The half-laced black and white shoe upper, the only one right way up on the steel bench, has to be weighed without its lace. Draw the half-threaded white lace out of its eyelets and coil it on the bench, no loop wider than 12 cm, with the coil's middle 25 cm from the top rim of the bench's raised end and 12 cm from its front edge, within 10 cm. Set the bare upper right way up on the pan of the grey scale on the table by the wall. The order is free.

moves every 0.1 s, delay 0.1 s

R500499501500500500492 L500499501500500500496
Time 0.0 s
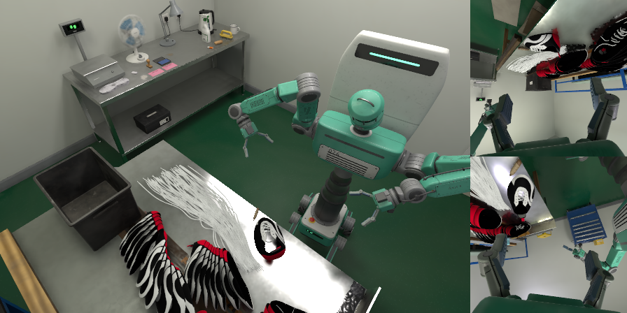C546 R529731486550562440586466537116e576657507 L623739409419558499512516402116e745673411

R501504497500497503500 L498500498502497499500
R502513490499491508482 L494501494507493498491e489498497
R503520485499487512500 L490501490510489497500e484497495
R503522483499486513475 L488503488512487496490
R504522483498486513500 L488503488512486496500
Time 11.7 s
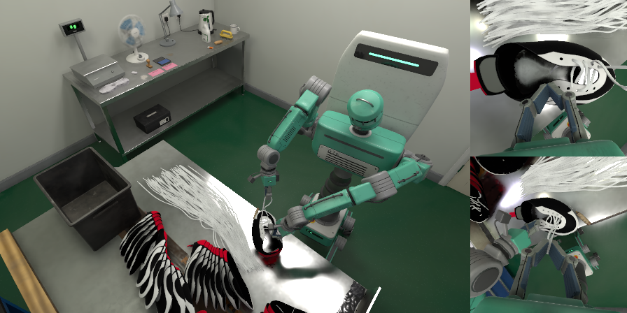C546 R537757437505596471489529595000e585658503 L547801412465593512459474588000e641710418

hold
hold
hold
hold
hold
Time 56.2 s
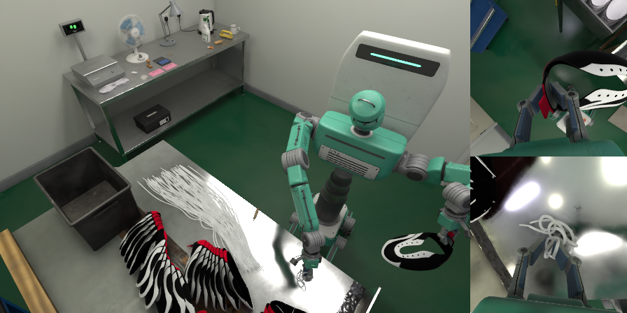C546 R580813369499594466487534593016e566722462 L701742377518595474404511473009e773699411

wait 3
R500497502
R500488505
R500478509
R500471511 L500497502
R500470512e494478508
R500471512e494480508
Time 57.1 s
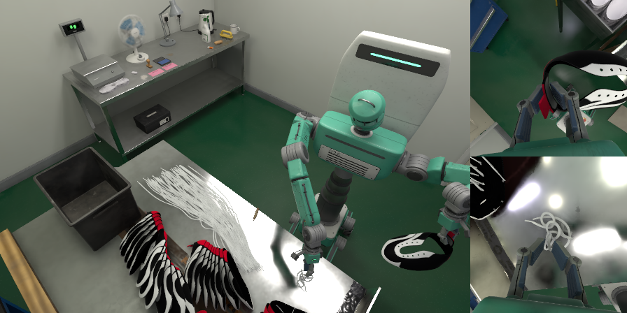C546 R580803372499594466487534593016e564711465 L702741377518595474404511473009e773698411

R500475510e496484507
R501485507
hold
hold
R499498501
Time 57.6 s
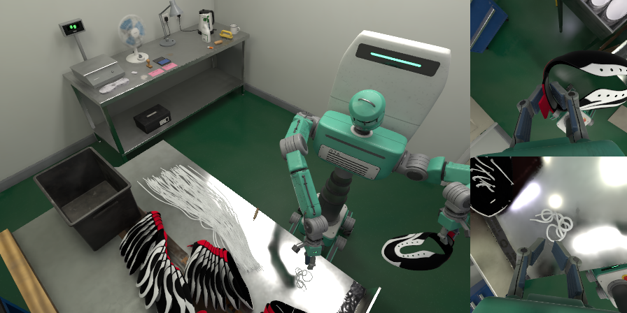C546 R580796375499594466487534593016e563706467 L701742376518595474404511473009e773698411

hold
R499496504500499500508
R499488515500495502500
R498478528500489504517
R497470537500485506500
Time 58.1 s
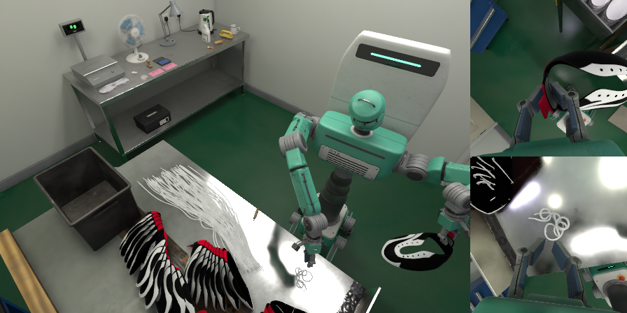C546 R580792380499594466479533592020e561699471 L701742376518595474404511473009e773698411

R497468540500483506523
R497468541500483506500e484468530
R496468542500483506509e483471532
R496468542501483506500e484474533
R497467542501482506509e484476534
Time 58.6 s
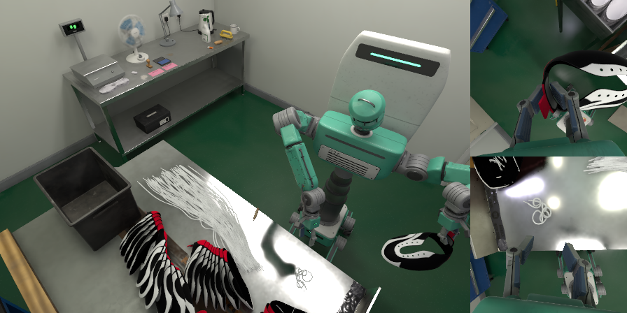C546 R578776401499594465449530581052e553680488 L701742377518595474404511473009e773699411

R497467541501482506500e484479535
R496468541501483507509e484481537
R496468542501483507500
R497468542501483506510
R497468541501483506500
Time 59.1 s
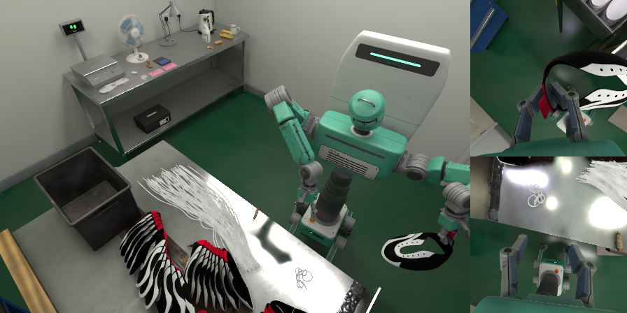C546 R576760422499594465423522561081e545669510 L701742377518595474404511473009e773699411

R496468541501483506509
R496468542501483507500e482497542
R496468542501482507509
R496468542501482506500
R496468541501483506509
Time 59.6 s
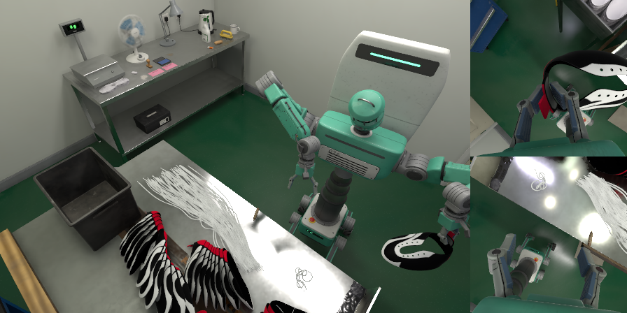C546 R574744443499594465406511533099e536667533 L701741377518595474404511473009e773699411

R497467541501483506500
R497468541501483506508e486510538
R497470539501484506500e480517531
R497474534501486505500e478522522
R497484520501492503500e486515510
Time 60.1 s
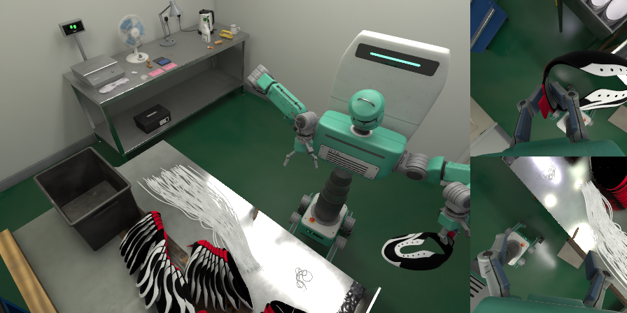C546 R573728463499594465400501505116e527674553 L701741377518595474404511473009e773699411

R498494508e495506501
hold
hold
R500499501500500500500
hold
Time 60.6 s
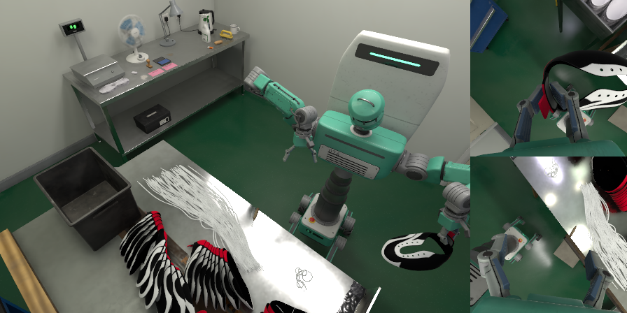C546 R573727464499594466400500503116e526675553 L701742376518595474404511473009e773699411

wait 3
B500499499
B499494495
B497487489
B495480482
R496500505 B494473476
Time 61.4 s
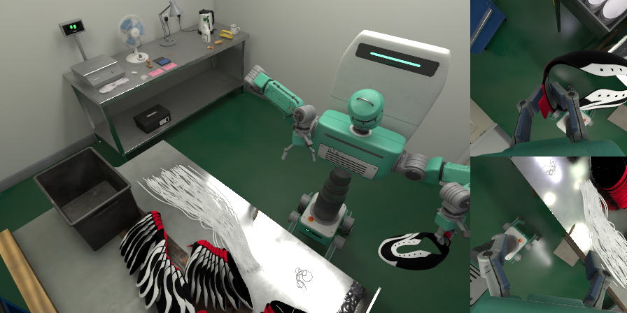C546 R569727469498594466400500506116e524676561 L695742378517595474404511476009e767698411

B492466471
B490460465
B488455460
B487450455
L500498502 B486446451
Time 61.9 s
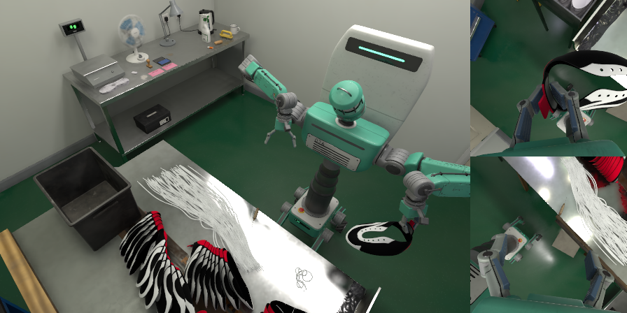C546 R549727499494594467402500519116e517676595 L662741392514595472401511489009e738698414

B485441446
B483438443
B482434440
B481431438
B481429436
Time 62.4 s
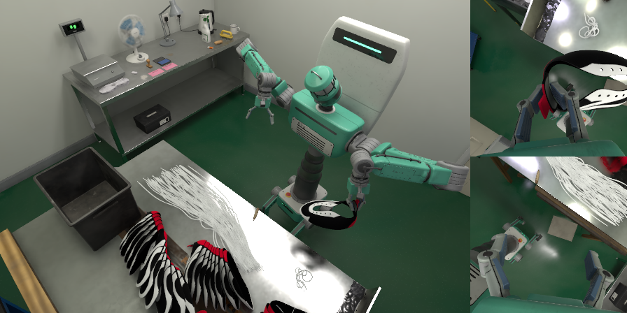C546 R527727548487594469408500539116e516676649 L615742420508595470401511510009e694698426

B480428435
B479428434
B479428434
B480428435
B481429436
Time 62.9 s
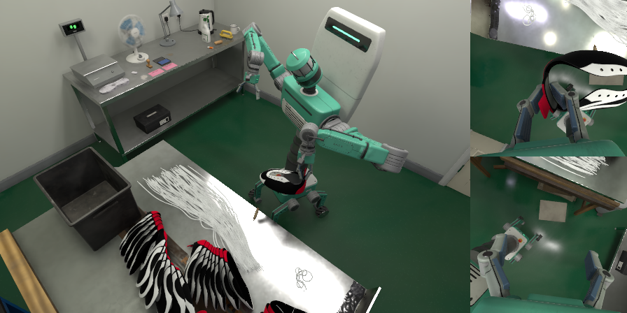C546 R516727609480594473420500560116e529676709 L571741464500595468406511533009e649699450

B481431437
B482434440
B483437443
L502499499500500501500 B484440446
B485445451
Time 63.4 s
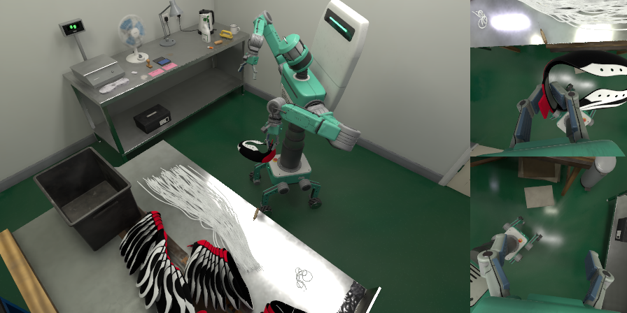C546 R518727665474594477435500576116e552675759 L540741511493595469415511552009e614699481

B487450455
B489456459
B490461464
B491466470
B493473476
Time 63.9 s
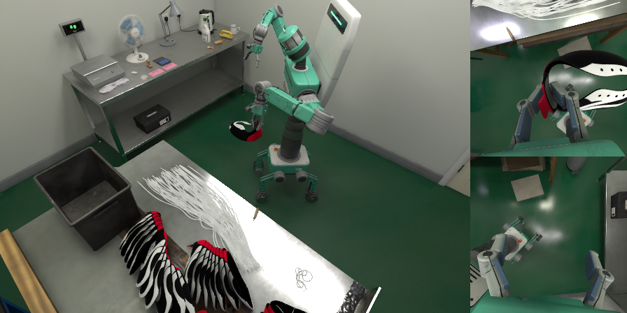C546 R526727701471594481446500584116e574675789 L527741546489595470424511564009e596699505

B496480482
B497486487
hold
B501499498
B506501498
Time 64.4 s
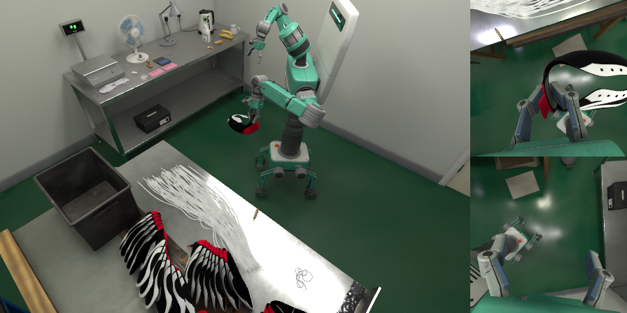C546 R530727711470594482450500586116e580675797 L524741556487595471426511567009e591700512

B511502495
B517502493
B523503491
B528503489
B532504486
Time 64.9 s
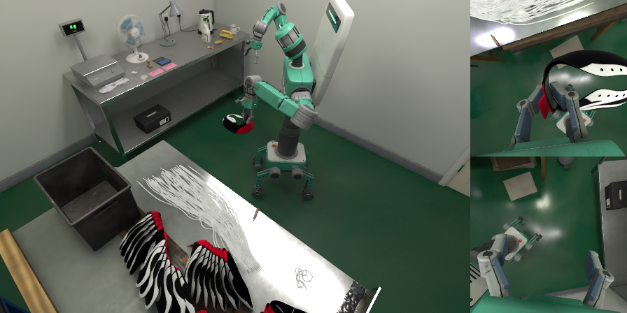C546 R521727712470594484452500588116e574675797 L511741556486595471428511569009e577699512

B537505484
B542506482
B547506480
B551506479
B555507477
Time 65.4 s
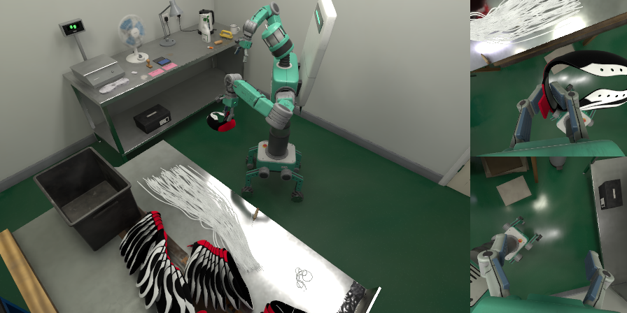C546 R502727716469594486458500591116e561675798 L481742562485595472433511574009e543699513

B558507475
B562507473
B565508472
B568508471
B570508470
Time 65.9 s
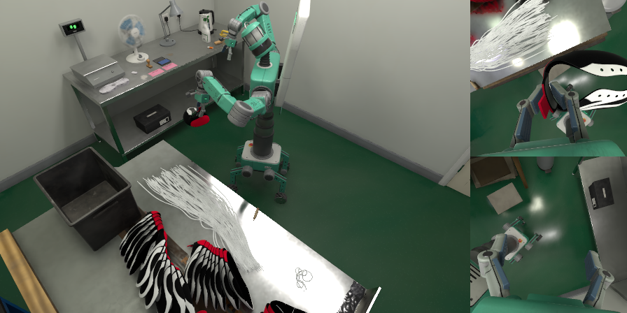C546 R474727725468594489467500594116e541675800 L438742573482595474441511580009e496699518

B573508470
B575509469
B575509468
B576508467
B577508467
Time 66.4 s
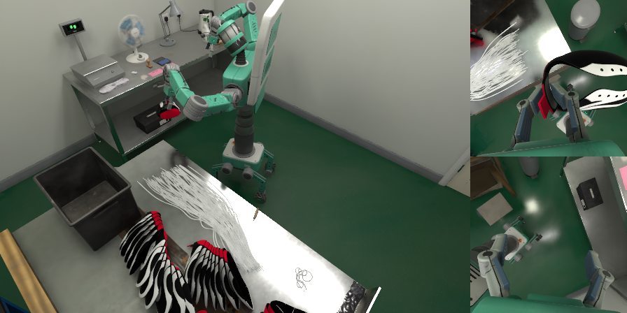C546 R443727738467594493478500598116e518675806 L389742592479595476450511586009e440699531

B577509468
B576509468
B575509468
B575508468
B574508468
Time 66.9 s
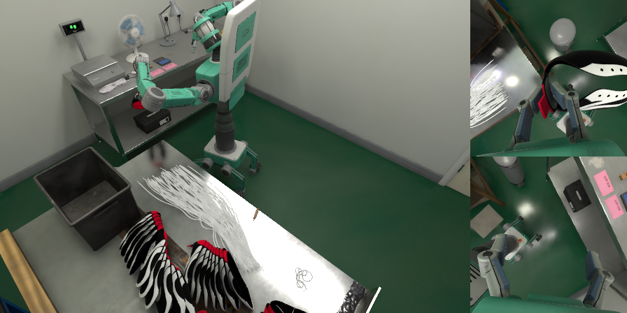C546 R412727756466594497490500599116e495675814 L342742617477595479461511591009e386699550

B572508469
B569508471
B566508472
B563508473
B560507474
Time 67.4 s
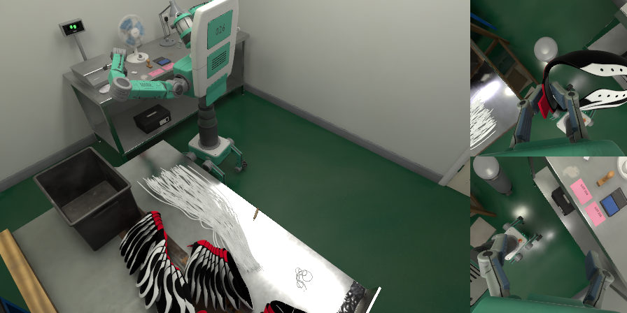C546 R387727775466594500501500600116e475676824 L302742644474595481471511595009e338699573

B557507476
B554507477
B549506479
B545505481
B540505483
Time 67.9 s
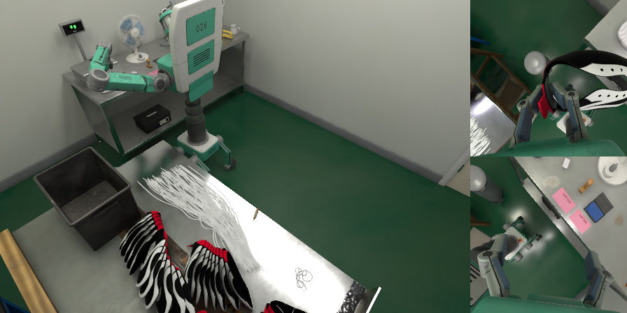C546 R369727791466594503509500600116e461675832 L274742668473595483479511597009e304699594

B535505485
B530504487
B525503489
B519503492
B514502494
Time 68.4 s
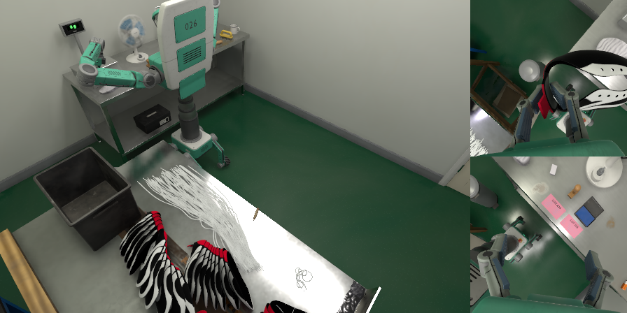C546 R360727801466594504513500599116e453675838 L259742682472595485483511598009e286699606

B509501496
hold
hold
hold
hold
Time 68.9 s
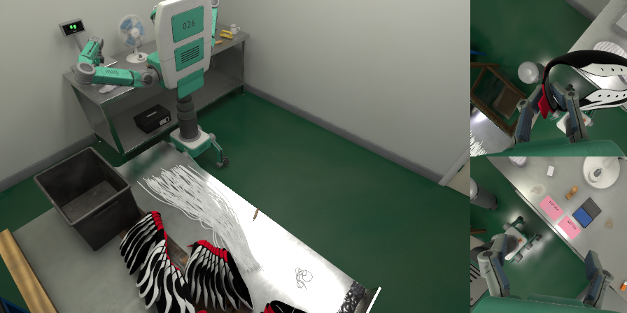C546 R359727802466594505514500599116e452675839 L257741684472595485484511598009e283699608

hold
L490500516501500500500e491496514
L480501531502501500500e486487528
L473503543502502500500e486479538
L471502547503502500500e488478542
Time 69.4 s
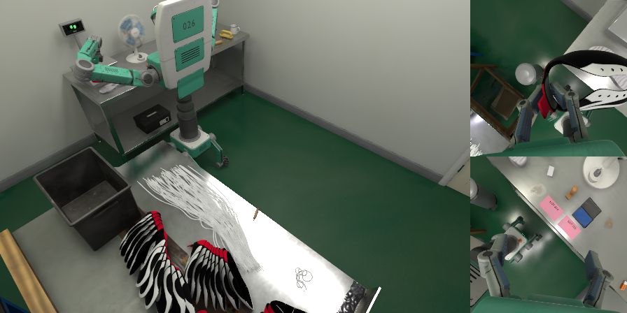C546 R358727802466594505514500599116e452675838 L250743694472595487485509598009e279694618

L470502548503502500500e488482545
L470502547504502501500e487487545
L469503547504502501500
L469503547
L469503547503501500500
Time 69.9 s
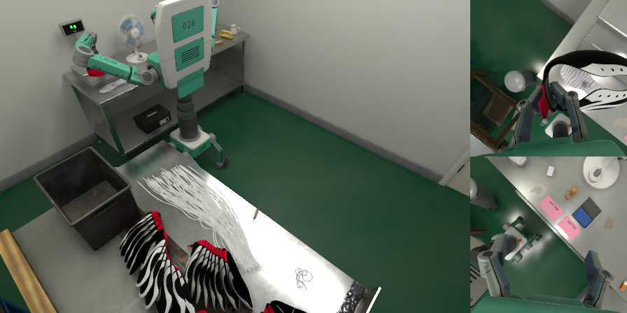C546 R358727802466594505514500599116e452675838 L233745719473596491487505599009e273687642

L469502548504502500500
L469502548504502501500
L469502547504502501500
L469502547e493516553
L469502547503502501500e494521555
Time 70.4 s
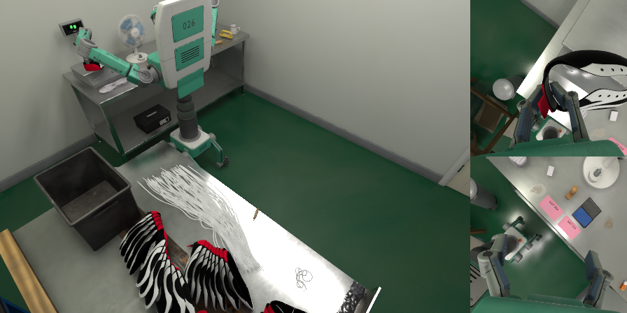C546 R359727802466594505514500599116e452675838 L216747743473596497490501599009e269689669

L469503547503502501500e497525559
L470504545504502501500
L474508538
L479513528502501501500
L484517519
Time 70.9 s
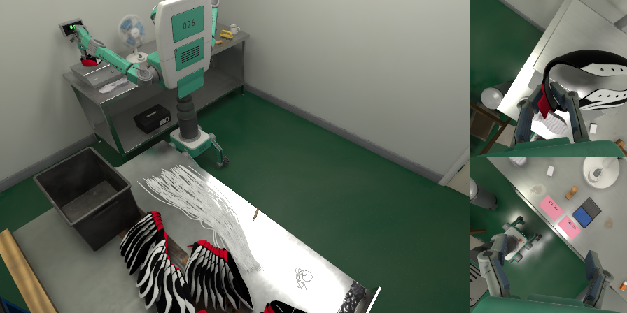C546 R359727802466594505514500599116e452675838 L201752765474596501493497600009e269704698

L488520512
L490521508
L491519506
L495511503
L500503500
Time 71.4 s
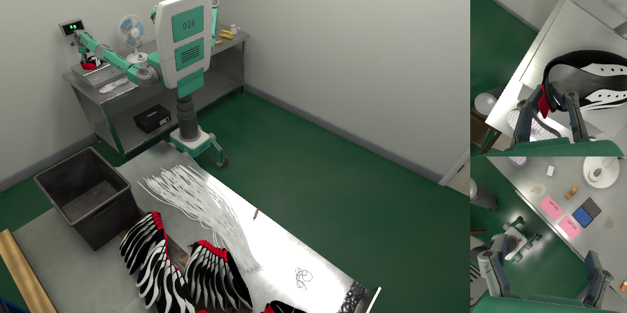C546 R359727802466594505514500599116e453675838 L195763770473596502493496600009e271716710

hold
hold
hold
hold
L502500498
L503501498
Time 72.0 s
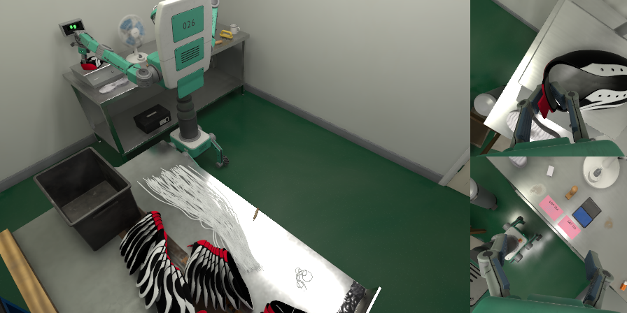C546 R359727802466594505514500599116e453675838 L195763770473596502493496600009e271716710

L502503498
L502504498
L502505498
L502505498
L502499498
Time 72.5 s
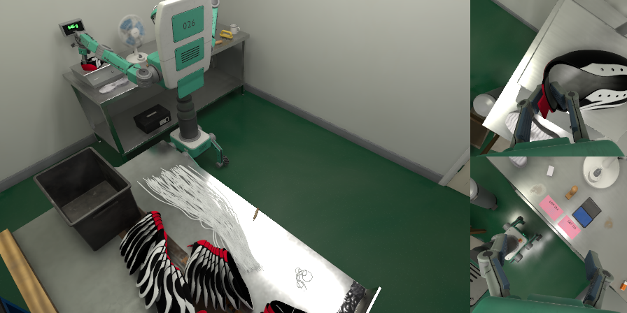C546 R359727802466594505514500599116e453675838 L195764770473596502493496600009e271716709

hold
hold
hold
hold
hold
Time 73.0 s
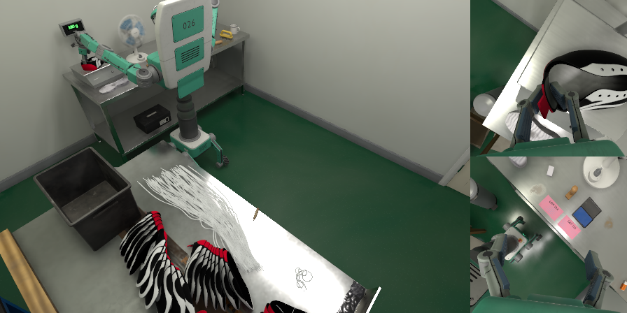C546 R359727802466594505514500599116e453675838 L195764770473596502493496600009e271716709

L502499498500500500537
hold
hold
hold
hold
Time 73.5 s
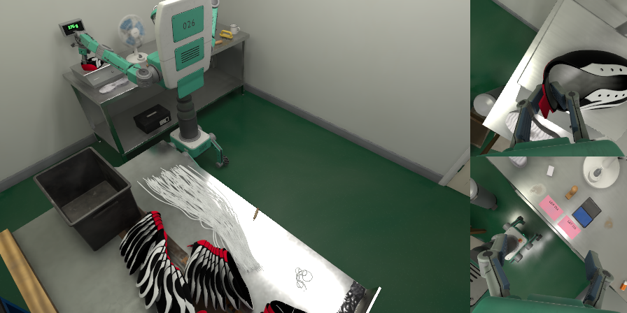C546 R359727802466594505514500599116e453675838 L195764770473596502493496600029e271716709

hold
hold
hold
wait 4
L503495497
L506485497
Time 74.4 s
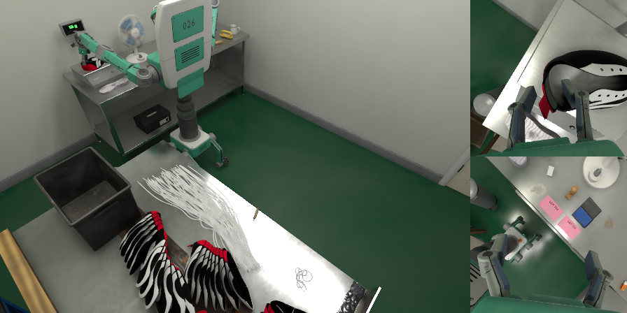C546 R359727802466594505514500599116e453675838 L195764770473596502493496600046e271716709

L508476497
L510470497
L512470496
L515471493
L520473488
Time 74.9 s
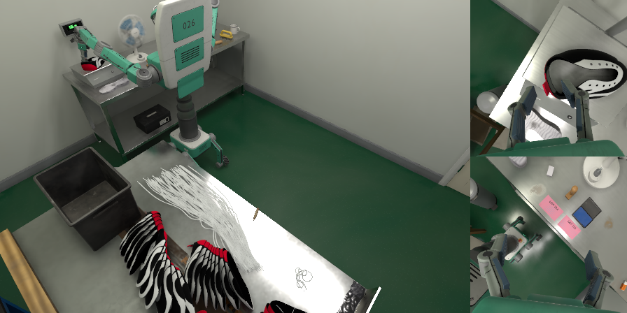C546 R359727802466594505514500599116e453675838 L199751769473596502493496600046e272705704

L527476480
L533479474e497468454
L537483470e498472452
L537485469e501476455
L537486469e504479458
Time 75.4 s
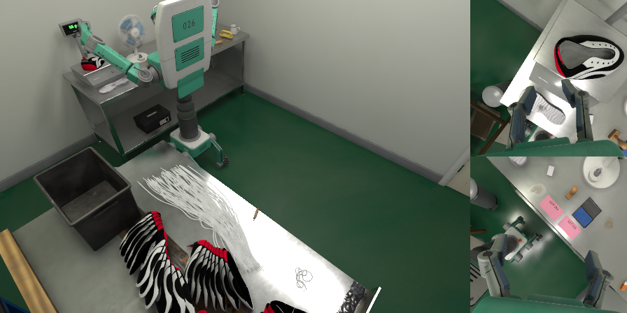C546 R359727802466594505514500599116e453675838 L215741758472596502493496600046e272688680

L536487471e505483463
L531489475
L522491482
L511495491
hold
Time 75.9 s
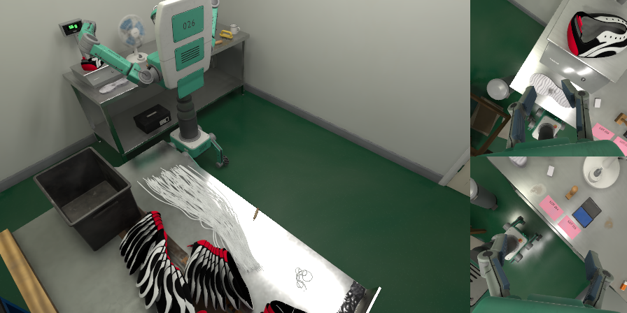C546 R359727802466594505514500599116e452675838 L230736746472596502493496600046e274681665

hold
hold
hold
hold
hold
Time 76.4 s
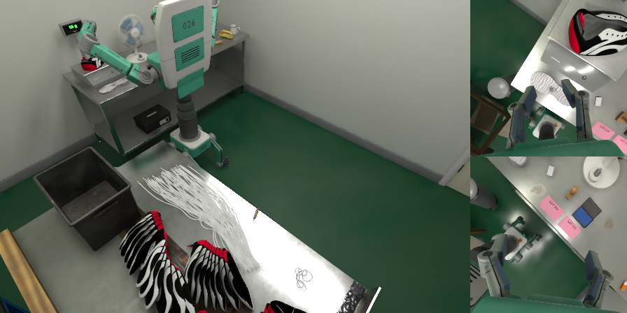C546 R359727802466594505514500599116e452675838 L230736746473596502493496600046e274681665

hold
hold
hold
hold
hold
